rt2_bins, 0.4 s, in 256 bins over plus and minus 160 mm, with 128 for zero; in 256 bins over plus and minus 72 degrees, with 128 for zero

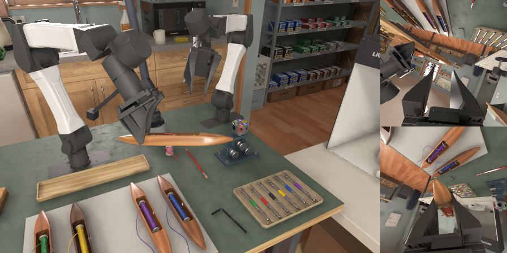R 334 -159 210, 55 27 -79, -75 58 -32, 34. L 249 54 255, 75 -47 -46, 43 88 -21, 40. Camera 840 -315 546, -75 43 -51, 50 86 -1

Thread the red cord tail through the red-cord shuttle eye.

0 125 125 107 136 138 96 156 132 144 137 136 133 123 120
